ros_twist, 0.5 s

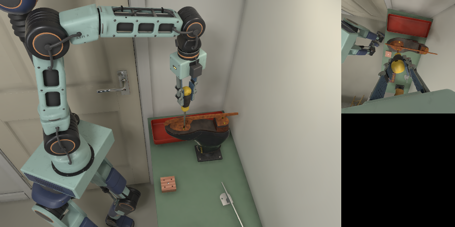R 363 260 1199, 0 0 -100, 59 80 0, 32. Base. Camera 542 -382 1891, -22 61 -76, 94 34 0

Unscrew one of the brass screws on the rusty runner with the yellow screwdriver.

twist: {linear: {x: -0.001, y: 0.000, z: -0.001}, angular: {x: 0.00, y: 0.00, z: -2.06}}
gripper: {position: 0.000}
cmd_vel: {linear: {x: 0.000, y: 0.000}, angular: {z: 0.000}}
